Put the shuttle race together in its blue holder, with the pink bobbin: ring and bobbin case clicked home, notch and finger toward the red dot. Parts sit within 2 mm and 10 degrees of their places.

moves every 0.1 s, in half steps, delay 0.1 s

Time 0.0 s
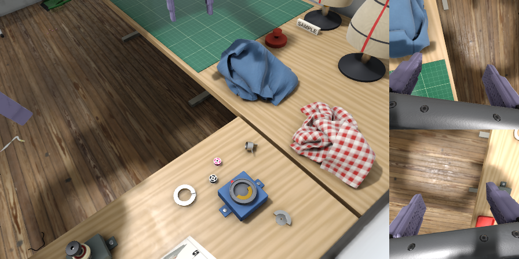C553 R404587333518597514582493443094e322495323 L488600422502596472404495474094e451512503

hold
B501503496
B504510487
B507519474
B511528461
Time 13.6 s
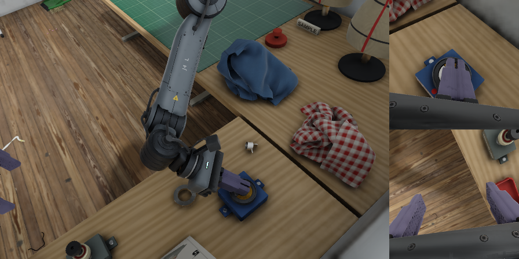C553 R394617307523597501533493406094e322525347 L516645313582554482478500402002e496573394

hold
hold
hold
L498494504500504500500
L494482508500510500500
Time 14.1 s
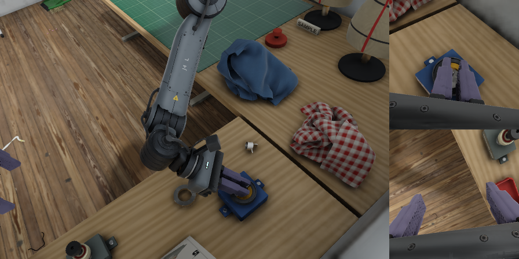C553 R394617307523597501533493406094e322525347 L516645313582554482478500402012e496573394

L493478517502518501510
L487484525501526503500
L482492532501530503517
L480496533503532503500
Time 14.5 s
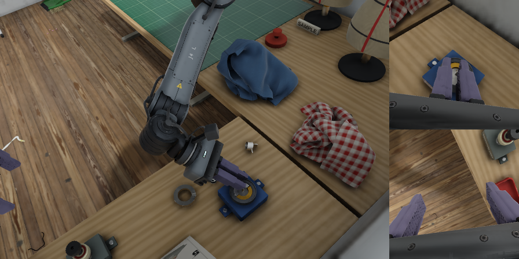C553 R394617306523597501533493406094e322525347 L514641316578555471465500406012e505569399

L480496531503534503524
L480498531501534503500e539480542
L480502533501534503500
L479502535503534503500
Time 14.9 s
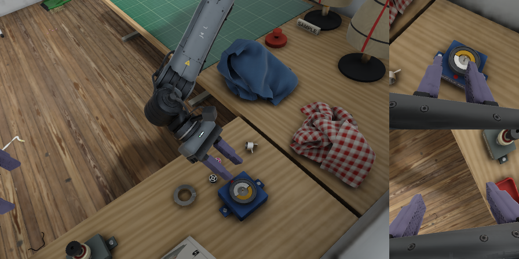C553 R395617307523597501533493406094e322525347 L509640323567557453443501418036e515564408

L480502531504532502500
L481504529502532501500
L479512528501534503500
L482518527503534503500
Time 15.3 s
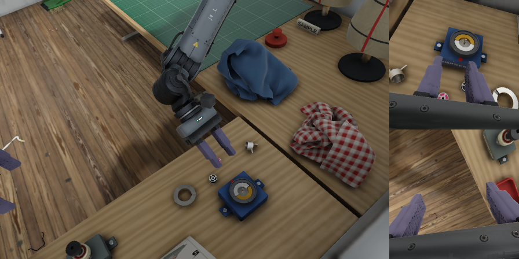C553 R394617307523597501533493406094e322525347 L505640331553559439424501435036e523558415

L485522524503528503500
L489524517501520503500
L493520510501512503500
L496510505500506500500
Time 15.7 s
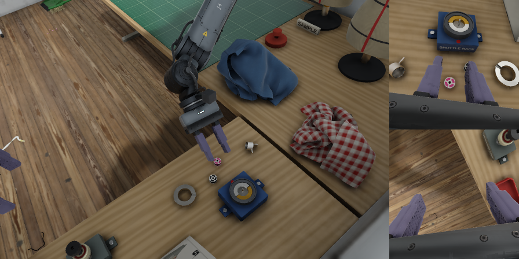C553 R395617307523597501533493406094e322525347 L501645336538561431412501453036e526554419

L500504500
hold
hold
hold
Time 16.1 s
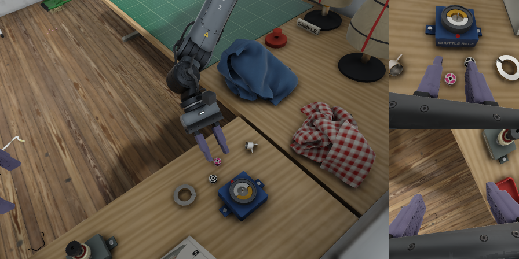C553 R394617307523597501533493406094e322525347 L501647336536561430411500455036e526554420

L502514501499500502492
L502530501
L500532500
L500526500
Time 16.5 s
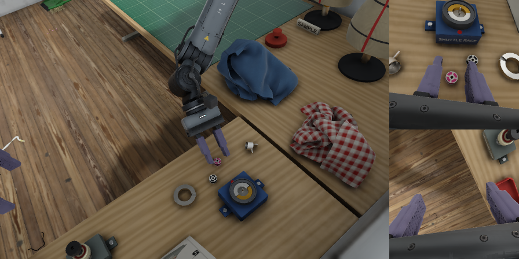C553 R394617307523597501533493406094e322525347 L501651336535561429411500455036e525556420

L500516500
hold
hold
L500500500
hold
hold
L500500500500500500487
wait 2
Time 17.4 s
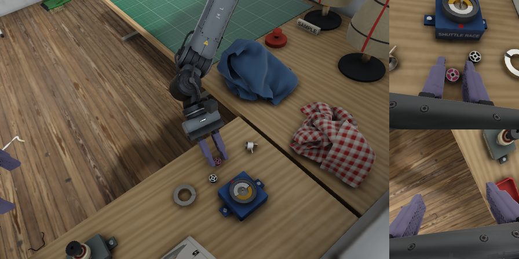C553 R394617307523597501533493406094e322525347 L501654336535561429411500455028e523558419

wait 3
L500500500500500500496
hold
hold
L502478494500508500500
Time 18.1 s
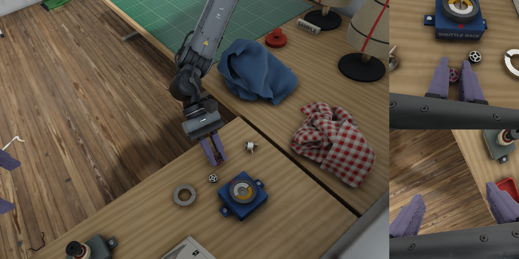C553 R394617307523597501533493406094e322525347 L501654336535561429411500455019e523558419

L506456485500516500500
L515444476500526500500
L515442469500534500500
L514446467500536500500
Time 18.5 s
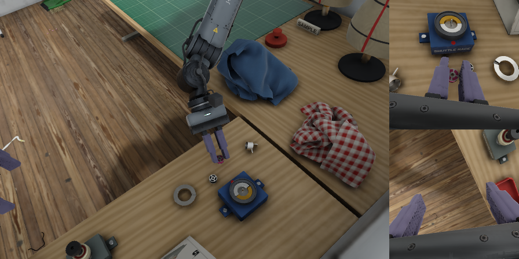C553 R394617307523597501533493406094e322525347 L503644332525561425405500469019e529550420

L516452461500536500500
L522472453500538500500
L528490444500538500500
L531500442502538501500
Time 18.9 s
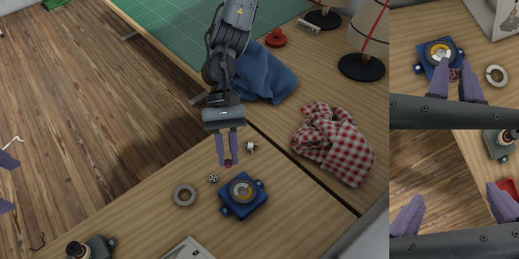C553 R395617307523597501533493406094e322525347 L507636323503561421400500497019e535537420

L529506443502536501500
L523516455500526500500
L514522471500518500500
L505518487
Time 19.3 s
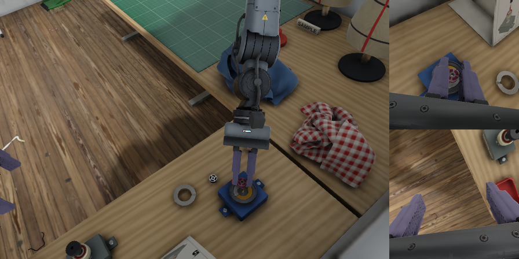C553 R395617306523597501533493406094e322525347 L513638312484562423402500520019e534538416

L502508496500502500500
hold
hold
hold
L500504500
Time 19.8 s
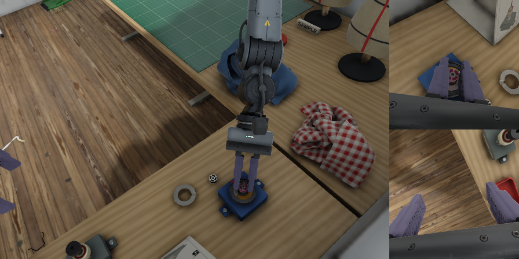C553 R394617307523597501533493406094e322525347 L513640311482562423403500523019e532540414

L500506500
L498508499
L500508500
L500508500
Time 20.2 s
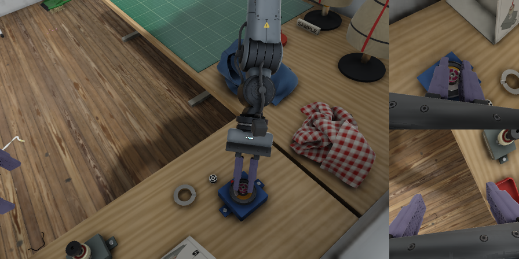C553 R394617307523597501533493406094e322525347 L513641311482562423403500523019e532541414

L500508500
L500508500
L500508500
L500508500
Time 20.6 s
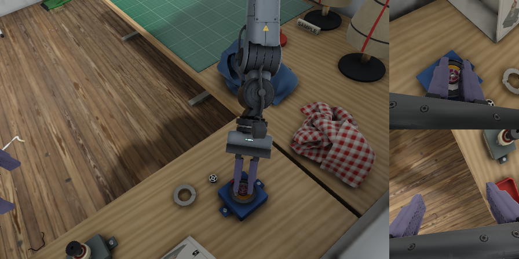C553 R394617307523597501533493406094e322525347 L513643311482562423403500523019e531542414

L500508500
L500506500
hold
hold
